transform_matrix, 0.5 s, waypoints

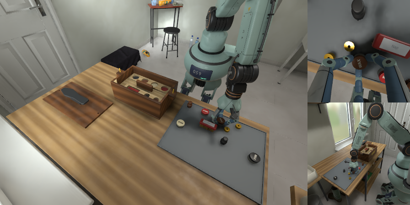R 380 217 28, 7 8 -99, -20 -98 -9, 33, tips 0 -23 146, 23 13 146, -21 12 146. Base. Camera 888 145 561, -59 -36 -72, -53 85 1
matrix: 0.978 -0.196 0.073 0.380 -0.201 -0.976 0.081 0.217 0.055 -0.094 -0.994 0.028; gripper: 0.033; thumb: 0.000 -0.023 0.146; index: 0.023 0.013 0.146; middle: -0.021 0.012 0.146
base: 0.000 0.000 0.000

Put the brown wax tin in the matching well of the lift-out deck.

matrix: 0.963 -0.261 0.071 0.380 -0.266 -0.961 0.074 0.196 0.049 -0.090 -0.995 0.110; gripper: 0.018; thumb: 0.000 -0.016 0.143; index: 0.014 0.008 0.142; middle: -0.011 0.008 0.142
